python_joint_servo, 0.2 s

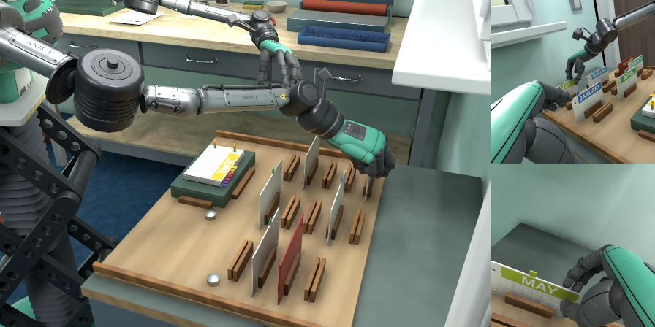R joints 68 24 -74 50 30 -41 78, 736 -190 85, 29 23 -93, 88 -45 17, 14, tips 15 32 124, 23 61 125, 7 61 125, -10 41 66, -21 39 59. L joints 62 39 -67 57 141 -60 -64, 573 129 137, -14 -61 -78, -55 71 -45, 96, tips 15 12 123, 21 -106 124, 4 -106 125, -13 -107 122, -28 -104 102. Torso joints 324. Base. Camera 446 -974 580, 5 86 -52, 100 -6 0
right.servo_j([1.179, 0.414, -1.284, 0.880, 0.526, -0.714, 1.366])
right.gripper.move(0.014)
right.move_thumb(0.015, 0.032, 0.124)
right.move_index(0.023, 0.061, 0.125)
right.move_middle(0.007, 0.061, 0.125)
right.move_ring(-0.010, 0.041, 0.066)
right.move_little(-0.021, 0.039, 0.059)
left.servo_j([1.080, 0.679, -1.174, 0.991, 2.467, -1.041, -1.109])
left.gripper.move(0.096)
left.move_thumb(0.015, 0.012, 0.123)
left.move_index(0.021, -0.106, 0.124)
left.move_middle(0.004, -0.106, 0.125)
left.move_ring(-0.013, -0.107, 0.122)
left.move_little(-0.028, -0.104, 0.102)
torso.move(0.324)
base.move(0.000, 0.000, 0.000)

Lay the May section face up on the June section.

right.servo_j([1.179, 0.414, -1.284, 0.882, 0.525, -0.715, 1.367])
right.gripper.move(0.005)
right.move_thumb(0.015, 0.037, 0.124)
right.move_index(0.023, 0.057, 0.125)
right.move_middle(0.007, 0.057, 0.125)
right.move_little(-0.021, 0.039, 0.060)
left.servo_j([1.080, 0.679, -1.174, 0.992, 2.467, -1.040, -1.109])
